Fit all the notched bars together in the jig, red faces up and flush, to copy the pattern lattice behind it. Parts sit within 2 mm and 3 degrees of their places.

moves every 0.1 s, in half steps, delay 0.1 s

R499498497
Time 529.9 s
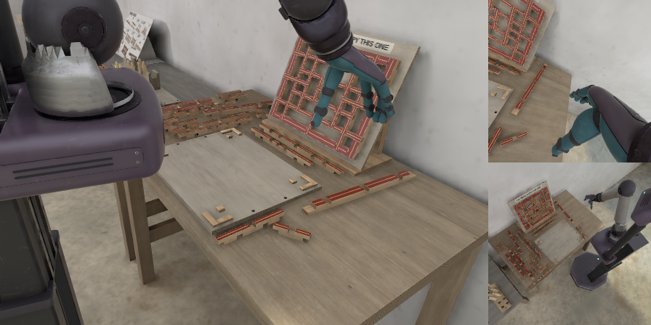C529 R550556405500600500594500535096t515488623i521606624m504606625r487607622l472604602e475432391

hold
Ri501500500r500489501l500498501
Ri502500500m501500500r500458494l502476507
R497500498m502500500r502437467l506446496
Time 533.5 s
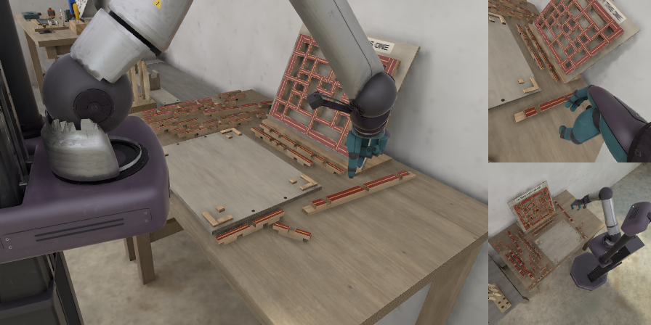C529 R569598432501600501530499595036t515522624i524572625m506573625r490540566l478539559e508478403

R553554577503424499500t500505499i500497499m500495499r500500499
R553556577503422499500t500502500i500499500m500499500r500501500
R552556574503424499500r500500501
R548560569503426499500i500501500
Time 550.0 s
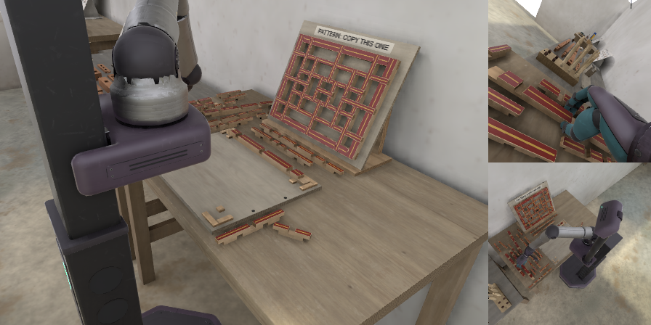C529 R436624576489598516444480581018t515529624i524562625m506563625r491540560l479540555e455505500

R520412429500470500500l500500498
R532434389500454500500r500501497l500500498e528430463
R539462361498444499500
R541486344497438501500
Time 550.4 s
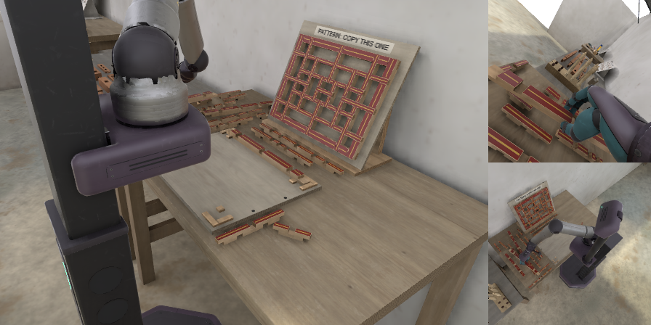C529 R440613561486598514428480567018t515529624i524562625m506563625r491541557l479540552e459492494

R544494339497438501500r499501499l500501499
R544498336499436502500
R545498334499436502500
R543498333497436501500r500502499l500501499
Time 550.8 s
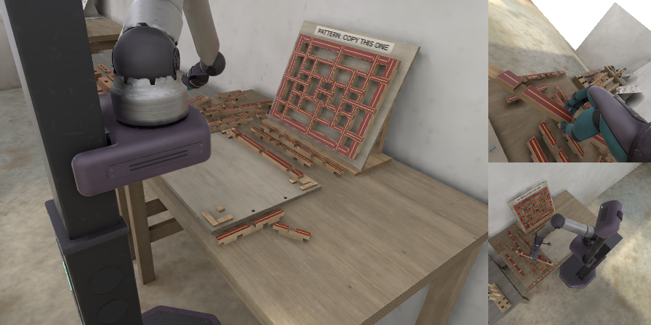C529 R448612535482598508409480537018t515529624i524562625m506563625r490541556l478541552e466488491

R543498333497436501500
R544498336497436501500
R544498336497436501500
R544498336497436501500e505494496
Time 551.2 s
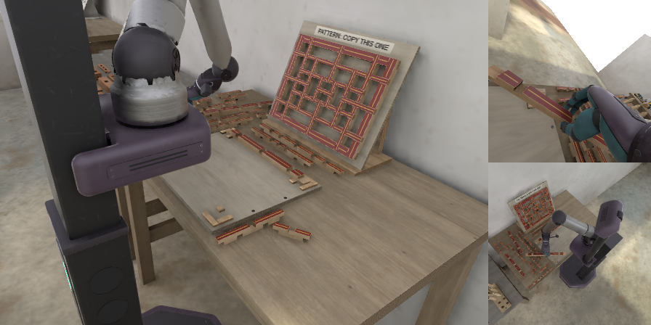C529 R455612507481598501402481503018t515529624i524562625m506563625r490543556l478542551e469485489

R542498335497436501500
R542498335498436499500
R543500338498436499500
R541506344500438500500
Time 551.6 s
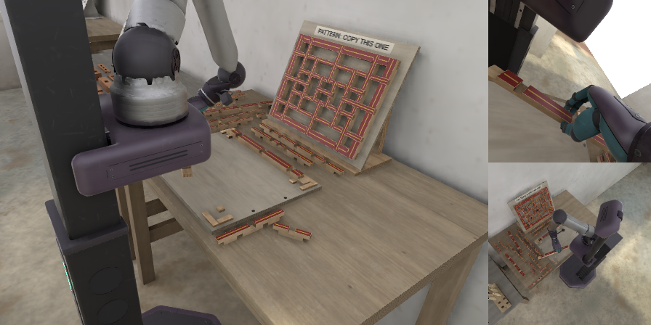C529 R462612480482598494407481468018t515529624i524562625m506563625r490543556l478542551e470484488

R538512354499444502500
R529518381497460501500
R523522412498476499500
R514518448
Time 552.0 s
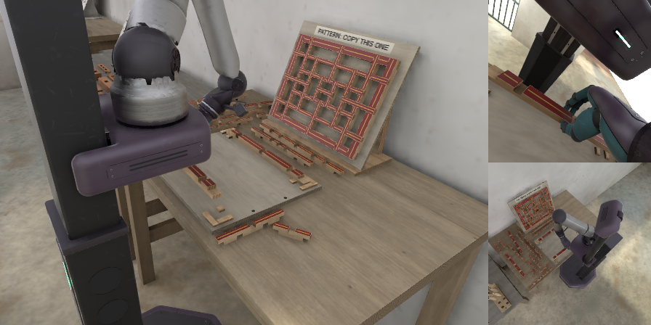C529 R467615459484598489419480445018t515529624i524562625m506563625r490543556l478542551e472486490

R508512474
R502506489
hold
hold
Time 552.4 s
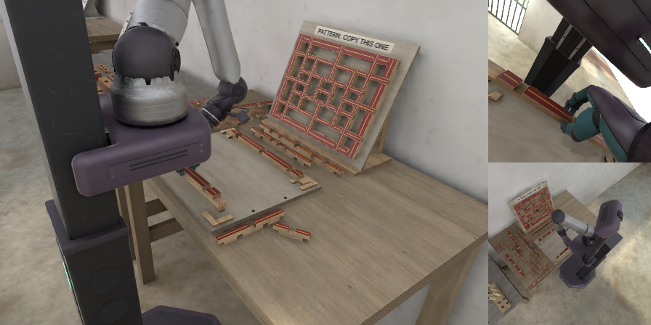C529 R468617456484598489419481444018t515529624i524562625m506562625r490543556l478542551e473488491

hold
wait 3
R496508495505502499500
R493516492511504497500
R493522492511504497500
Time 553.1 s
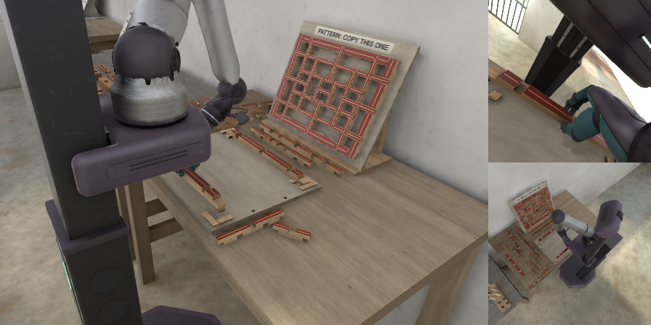C529 R468618456485598491419482444018t515529624i524562625m506562625r490543556l478542551e474489491

R497520494
R499518497
R499514497
R499512497
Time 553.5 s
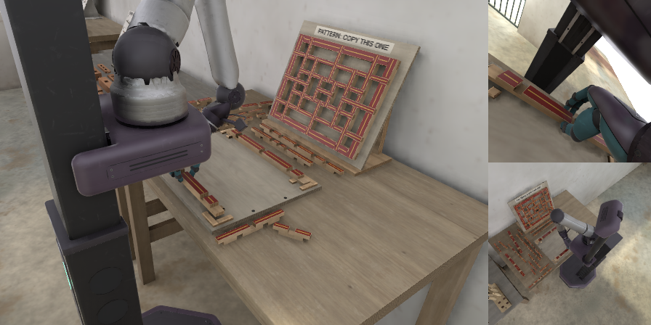C529 R468622456486599494418485445018t515529624i524562625m506562625r490543556l478542551e476491492

R499510497
R499508497
R499508497
R501508498
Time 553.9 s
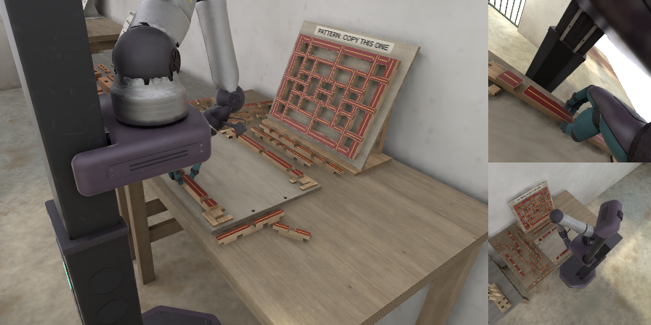C529 R467623456486599494418485445018t515529624i524562625m506562625r490543556l478542551e477493493

R501508498
hold
Rt502521493i498489496m500491496
R499500497t501507498i499496499m500497499
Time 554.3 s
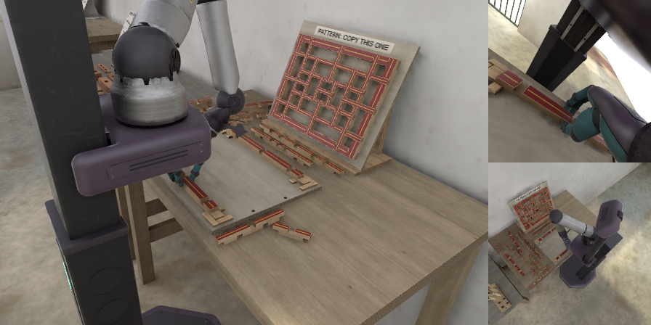C529 R467625456486599494418485445019t515528624i524562625m506563625r490543556l478542551e477494493

Rt500499500i500501500m500501500
Rt500497500i500503500m500503500
Rt500496500i500505500m500505500
Rt500496500i500507500m500506500r500498504l500499504
Rt500496500i500505500m500504500l500499503
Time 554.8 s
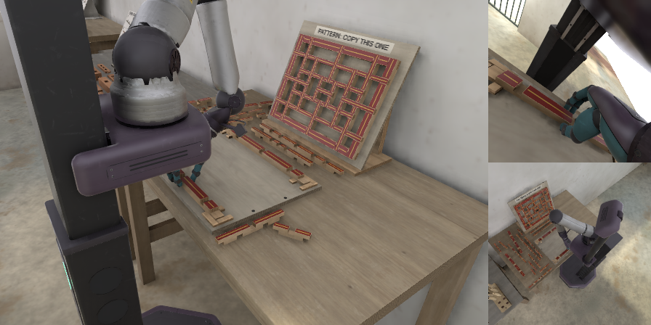C529 R467625456486599494418485445028t515525624i524568625m506568625r490542557l478541552e477494493

Ri500502500r500498507l501498506
Rr500500504l500499503
Rr500500504l500500503
Rt500498501l500500502
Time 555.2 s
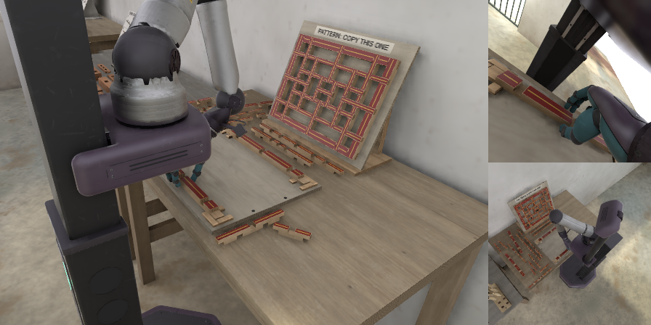C529 R467625456486599494418485445032t515523624i524570625m506570625r490541563l478540557e477494493

Rr500500502
Rr500500502
Rl501500501
Rr500499501
R500486500t500497500m500501500
R501460503
R507444527501510498500t500501500
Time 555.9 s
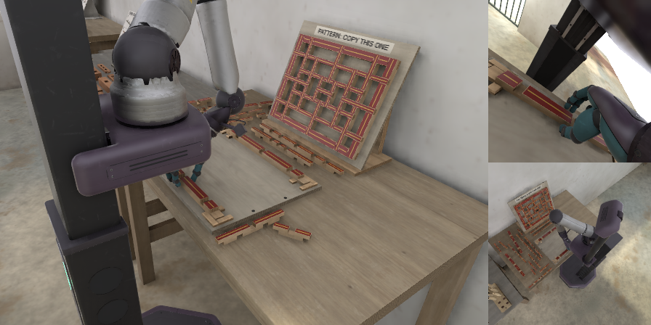C529 R468623456486599494418485445034t515521625i524570625m506570625r490540566l479539559e476491492

R516448572501526498500
R527464613501542498500
R535482640501554498500
R538492651500558496500
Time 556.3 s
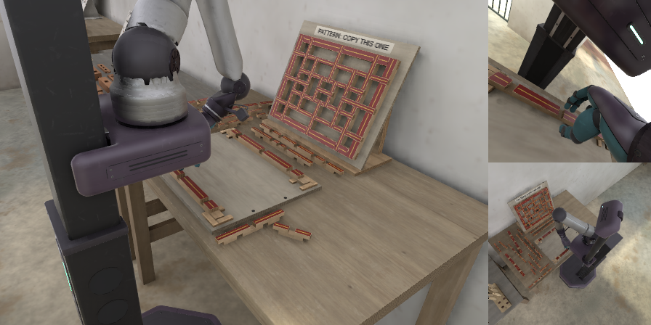C529 R471616469486599497410486458032t515523625i524570625m506571625r490540566l479539559e475485488

R537498655500560496500
R536498657500560496500
R536500657502560497500
R538498658502560497500
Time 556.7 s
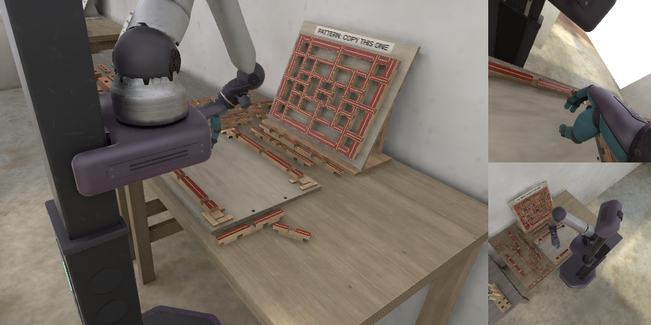C529 R477615495489599500401489491032t515523625i524570625m506571625r490540566l479539559e477487489

R538500658502560497500
R538500658500560496500
R536500657499560497500
R535500659499562497500
